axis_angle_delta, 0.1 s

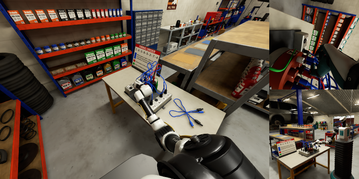R 624 -428 165, 53 -70 -47, 80 60 0, 18, tips 17 24 106, 17 70 108, 6 45 70, -10 41 61, -22 40 56. Base. Head -30 42. Camera 66 -47 725, 64 -37 -67, -50 -87 0

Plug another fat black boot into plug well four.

position: -1.9 2.5 2.5; rotation: 0.55 0.71 -0.43 0.1; gripper: 1.6; thumb: 0.0 0.1 0.0; index: 0.0 -0.1 0.0; middle: 0.0 -0.1 0.4; ring: 0.0 0.0 0.2; little: 0.1 0.0 0.2
